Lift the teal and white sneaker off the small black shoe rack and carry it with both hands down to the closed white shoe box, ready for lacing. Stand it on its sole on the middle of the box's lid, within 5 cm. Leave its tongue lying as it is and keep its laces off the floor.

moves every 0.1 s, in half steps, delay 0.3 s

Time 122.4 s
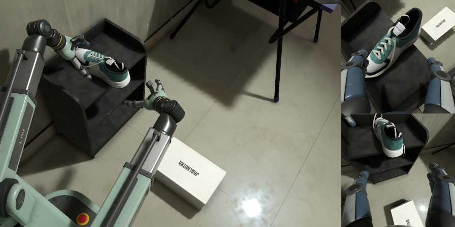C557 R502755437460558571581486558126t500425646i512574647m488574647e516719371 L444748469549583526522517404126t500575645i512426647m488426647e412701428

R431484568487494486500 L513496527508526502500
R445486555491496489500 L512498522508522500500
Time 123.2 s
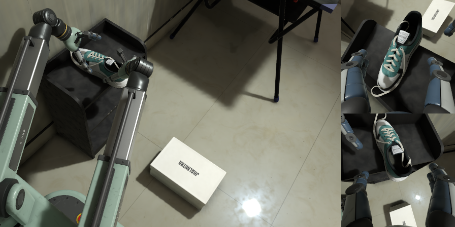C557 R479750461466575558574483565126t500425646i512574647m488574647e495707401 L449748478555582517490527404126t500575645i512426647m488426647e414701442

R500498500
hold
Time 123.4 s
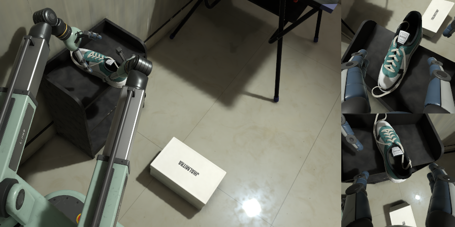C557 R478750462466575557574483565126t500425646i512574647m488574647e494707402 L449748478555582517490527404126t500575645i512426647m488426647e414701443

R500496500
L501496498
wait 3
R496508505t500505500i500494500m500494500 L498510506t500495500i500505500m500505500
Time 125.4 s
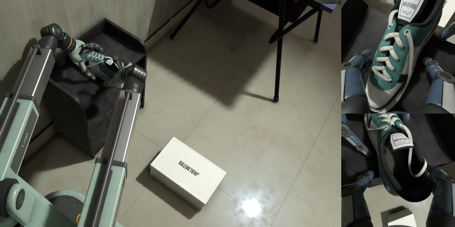C557 R474769469465575557573483566107t500437646i512561646m488561646e491723409 L450769483555582518491527404114t500566646i512435647m488434646e414719447

hold
Rt500506500i500495500m500495500 Lt500495500i500505500m500506500
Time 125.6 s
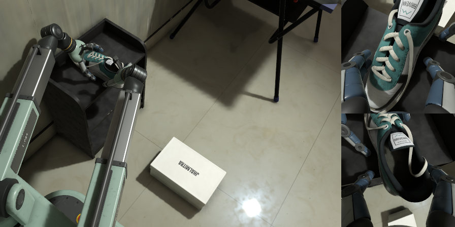C557 R474769469465575557573483566108t500437646i512562646m488562646e491723409 L450769483555582518491527404115t500566646i512435647m488433646e414719447

hold
Ri500495500m500495500 Li500505500m500501500
Ri500494500m500494500 L501498498t500498500i500505500m500499501
Ri500494500m500499500 Lt500498500i500505500
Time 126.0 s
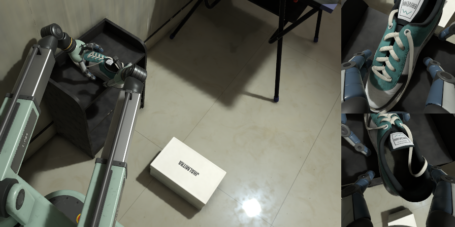C557 R474769469465575557573483566102t500440646i512559646m488559646e491723409 L450769483555582518491527404110t500564646i512437647m488435646e414719447

Rt500501500i500494500 Lt500501500i500505500
Rt500503499i500494500 Lt500503500i500505500
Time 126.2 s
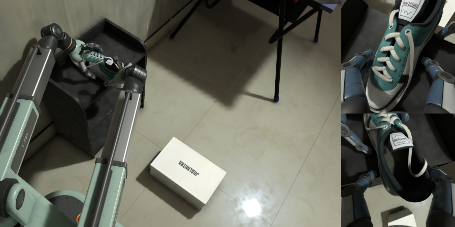C557 R474769469465575557573483566097t500443646i512557646m488558646e491723409 L450769483555582518491527404107t500562646i512440647m488436646e414719447

Rt500503499i500499500 Li500505500
Rt500503500 Lt500501500i500501500
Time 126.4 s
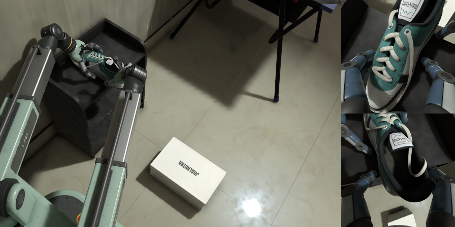C557 R474769469465575557573483566095t500443646i512554646m488557646e491723409 L450769483555582518491527404105t500561646i512443647m488435647e414719447

Rt500503500 Lt500492501i500505501m500505501
Lt500481501i500513501m500513502
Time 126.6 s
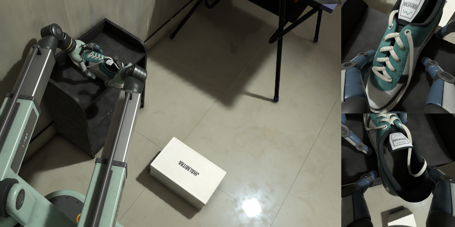C557 R474769469465575557573483566093t500445645i512552646m488558646e491723409 L450769483555582518491527404106t500563646i512445646m488435647e414719447

Rt500503500 Lt500471500i500522500m500522503
Lt500474499i500522499m500522502
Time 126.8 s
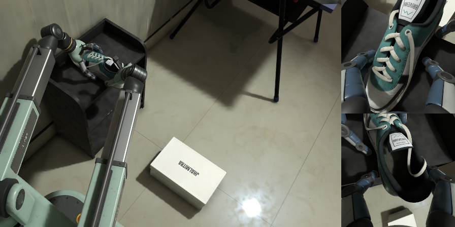C557 R474769469465575557573483566092t500447645i512553646m488558646e491723409 L450769483555582518491527404106t500563646i512445646m488435647e414719447

Rt500498500i500498500m500498500 Lt500474498i500524498m500523501
Rt500508501i500490501m500490501 Lt500474498m500524501
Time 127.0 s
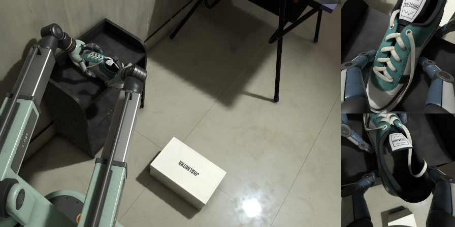C557 R474769469465575557573483566090t500448645i512553646m488558646e491723409 L450769483555582518491527404094t500554647i512448647m488438647e414719447

Rt500520499i500482500m500482501
Rt500528497i500476499m500476500 Lm500523501
hold
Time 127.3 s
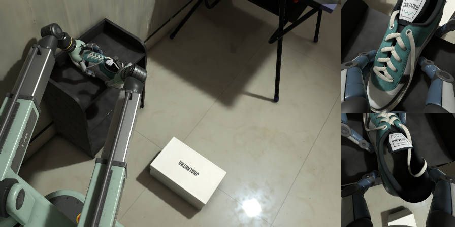C557 R474769469465575557573483566090t500448645i512553646m488557646e491723409 L450769483555582518491527404092t500553647i512449647m488439648e414719447

Rt500528496i500476498m500476499
R500496500 L501496498
R500490500i500475498 L501490498
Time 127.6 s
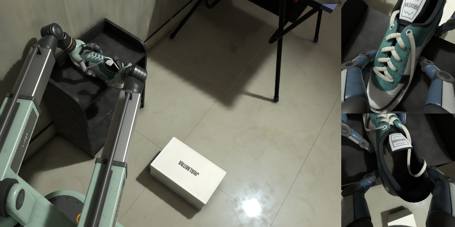C557 R474769469465575557573483567085t500451645i512550647m488554647e491723409 L450769483555582518491527404092t500553647i512449647m488440647e414719448

R500480500 L501482498
R501466498 L502466499
R503452497 L505452497
R508444494 L508442494
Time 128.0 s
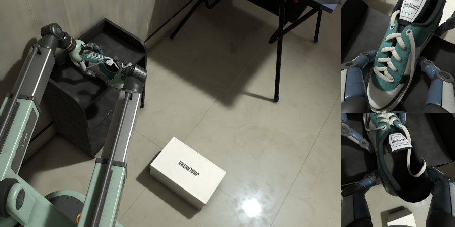C557 R474769469465575557573483567084t500450645i512550647m488553646e491723409 L450769483554582517491526404092t500554647i512450647m488440647e414719448

R513438491 L513438491
R515440490 L516440488
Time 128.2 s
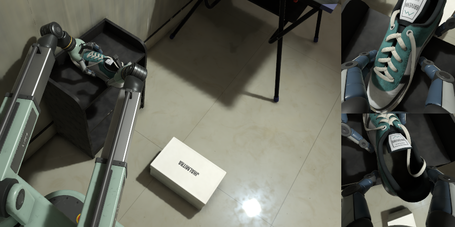C557 R474767469465575557572483567084t500450645i512550647m488553646e491721409 L450767483554582517491526404092t500554646i512450647m488440647e414717447

R518448488 L518448487
R516460488 L518458487
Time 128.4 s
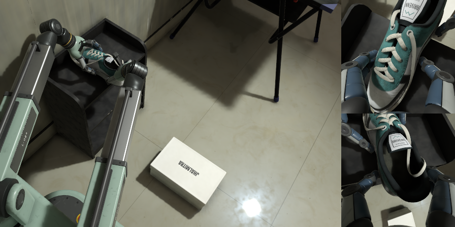C557 R474764468465575557573483567084t500450645i512550647m488553646e492718409 L450764483554582517491526404092t500554646i512450647m488441647e414714447

R513472489 L516472488
R510482493 L511482491
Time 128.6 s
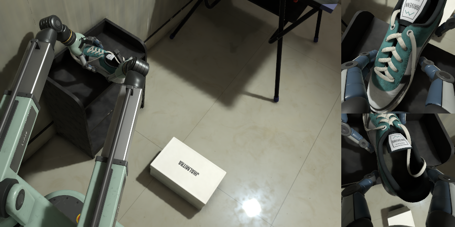C557 R475759467466575557573483567084t500450645i512550647m488553646e493713408 L451759482554582517491526404092t500554646i512450647m488441647e415710446

hold
Rt500531496i500474498m500475499
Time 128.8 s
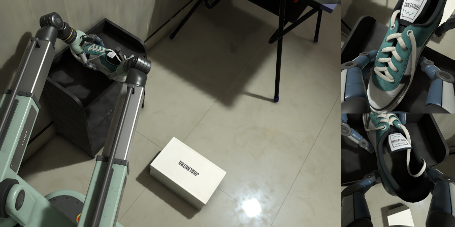C557 R477754466466575557572483567084t500450645i512550647m488553646e494710407 L453754481554582518491527404092t500554646i512450647m488441647e417707445

hold
hold
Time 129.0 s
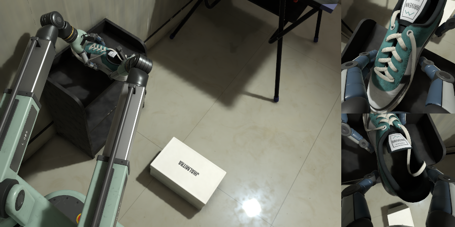C557 R478753466465575557572483567084t500450645i512550647m488553646e495709406 L454752480554582518491527404092t500554646i512450647m488441647e418705445

hold
hold
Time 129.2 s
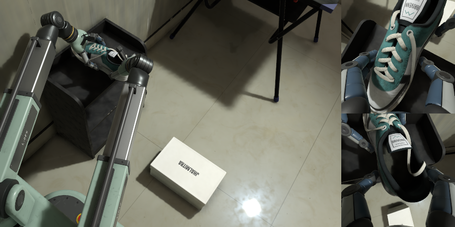C557 R478752465465575557572483567084t500450645i512549647m488553646e495709406 L454752480554582517491527404092t500554646i512450647m488441647e418705445

hold
hold
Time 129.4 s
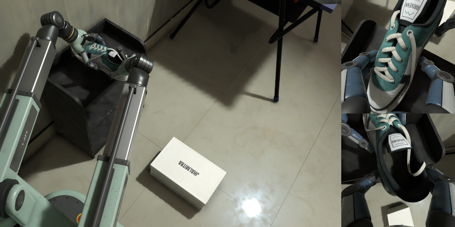C557 R478752465465575557572483567084t500450645i512549647m488553646e495709406 L454752480555582517491527404092t500554646i512450647m488441647e418705445

hold
hold
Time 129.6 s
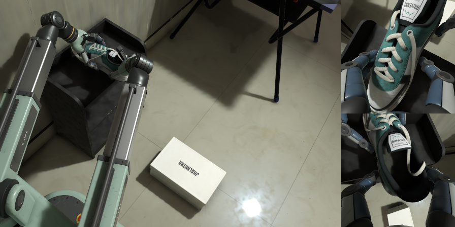C557 R478752465465575557572483567084t500450645i512549647m488553646e495709406 L454752480555582517491527404092t500554646i512450647m488441647e418705445

R509498492 L510496493
R521498485 L523496484
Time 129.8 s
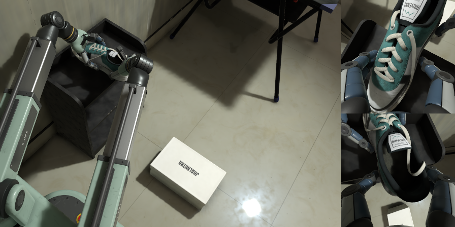C557 R478752465465575557572483567084t500450645i512549647m488553646e495709406 L454752480555582517491527404092t500554646i512450647m488441647e418705445

R539496474 L541494472
R554496465 L556494464
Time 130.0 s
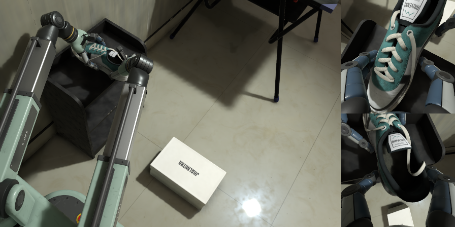C557 R478752465465575557572483567084t500450645i512549647m488553646e495709406 L454752480555582517491527404092t500554646i512450647m488441647e418705445

R571494454 L574494452
R587496444 L589494442
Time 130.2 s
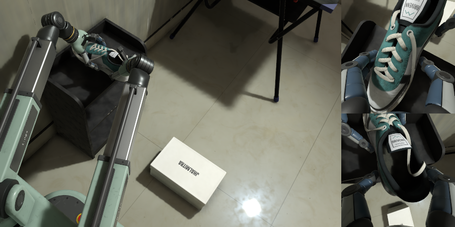C557 R480752464465575557573483567084t500450645i512549647m488553646e496709405 L455752479555582517491527404092t500554646i512450647m488441647e419705444

R602496434 L605494432
R611498426499502502500 L615496427500500500500
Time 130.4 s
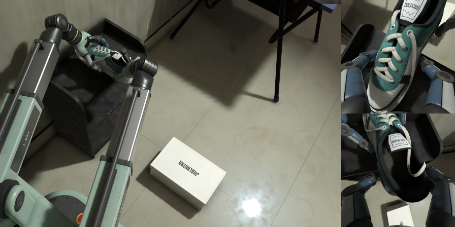C557 R484752462465575557572483567084t500450645i512549647m488553646e499709403 L459752477554582518491527404092t500554646i512450647m488441647e422705441

R616500421499504502500 L620500422500502500500
R619506420 L623504421
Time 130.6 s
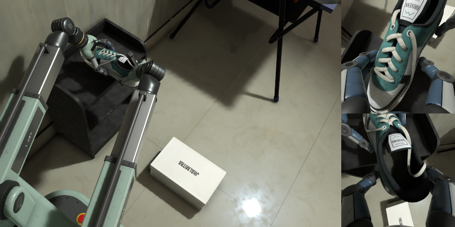C557 R488752459465575557572483567084t500450645i512549647m488553646e505709399 L464752473554582518491527404092t500554646i512450647m488441647e428705437

R618512421500504500500 L620510422502502499500
R618518421500504500500 L620516422501502498500
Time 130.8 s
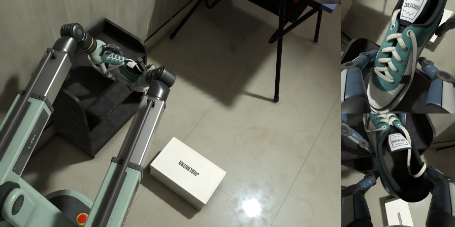C557 R497752453465575557573483567084t500450645i512549647m488553646e512709393 L473752468554582518491527404092t500554646i512450647m488441647e435705432

R616526421500506500500 L620524424501504498500
R614532422 L618532423
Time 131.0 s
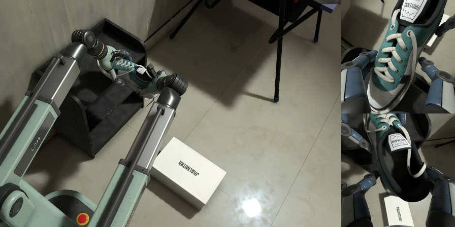C557 R507752446466575557573483566084t500450645i512549647m488553646e520709387 L482752461554582517490526404092t500554646i512450647m488441647e443705426

R611542424499506502500 L615540425500504500500t500472498m500521501
R609548425499506502500 L613546426500504500500
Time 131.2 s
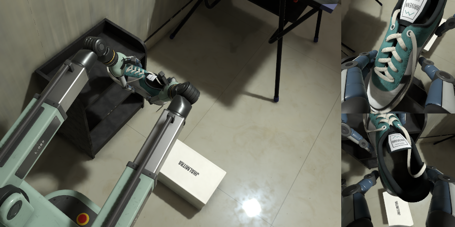C557 R519754438466575557574483565084t500450645i512549647m488553647e528710381 L495754453554582517489527404092t500554646i512450647m488441647e451706420

R606556426 L612554428
R606562428500506500500 L610560429501504498500
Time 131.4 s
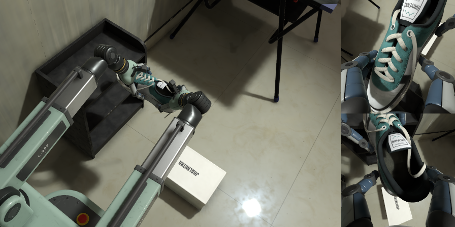C557 R529757431467575558575483564084t500450645i512549647m488553647e535713375 L505756447555582516488527404092t500554646i512450647m488441647e459709416

R603568430 L607566431501504498500
R601572431500506500500 L603572432
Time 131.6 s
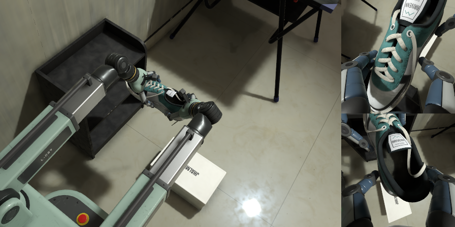C557 R538760425467574558575483564084t500450645i512549647m488553647e543716369 L514760441554582515487527404092t500554646i512450647m488440647e466712411

R596578432 L600578433501504498500
R593582435498506499500 L597582436
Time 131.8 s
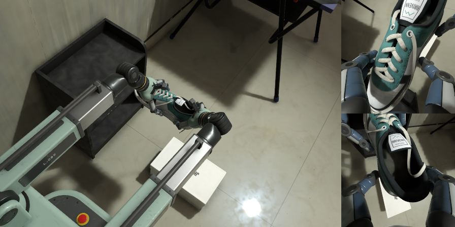C557 R547765419468574559576483563084t500450645i512549647m488553646e550720364 L523765435555582515486527405092t500554646i512450647m488440647e474716406

R590588438 L594588440
R585596443 L589594444500502500500
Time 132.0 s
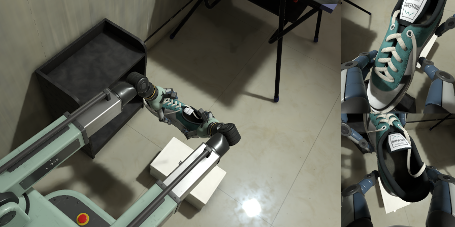C557 R555771413469574559577483562084t500450645i512549647m488553647e557725359 L532771429555582514485527405092t500554646i512450647m488440647e481721402

R577604449 L579602448
R569608455 L571608454
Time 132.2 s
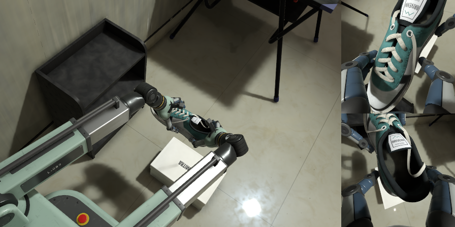C557 R563778407469574559577483561084t500450645i512549647m488553647e563731354 L540778423555582514484527405092t500554646i512450647m488440647e487726398

R556610464500502500500 L559610463
R546610471 L546608470
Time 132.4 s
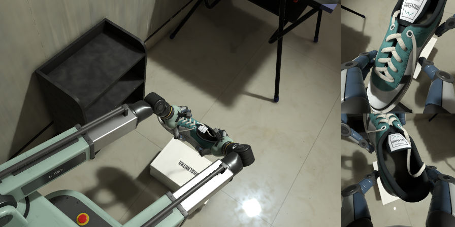C557 R569784403470575559578483561084t500450645i512549647m488553647e569737350 L546784420555582513483527405092t500554646i512450647m488440647e494733395

R531606480 L533604478
R521602485 L521600483
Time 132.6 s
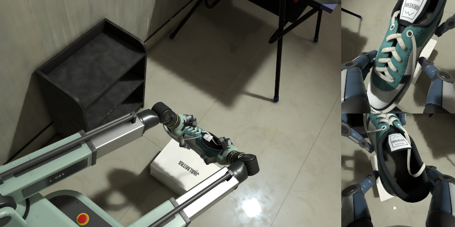C557 R577795398470575559578483561084t500450645i512549647m488553647e575745347 L554795414555582513482527405092t500554646i512450647m488440647e500740392

R507594490 L510594488
R496588491 L499586489
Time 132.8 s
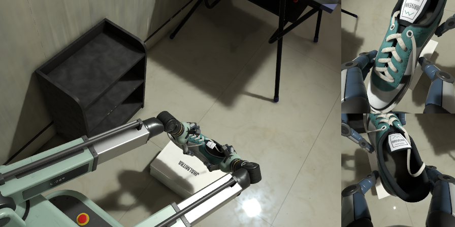C557 R580802395470575559578483560084t500450645i512549647m488553647e579753345 L557802412555582513483527405092t500554646i512450647m488440647e504748390

R481580493 L482580489
R469574491 L470574489
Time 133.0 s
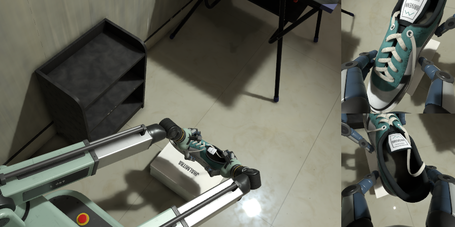C557 R583811393470575559578483560084t500450645i512549647m488553647e581760344 L560811410555582513482527405092t500554646i512450647m488440647e506756389

R463572491 L463570490
R465570492 L467568491
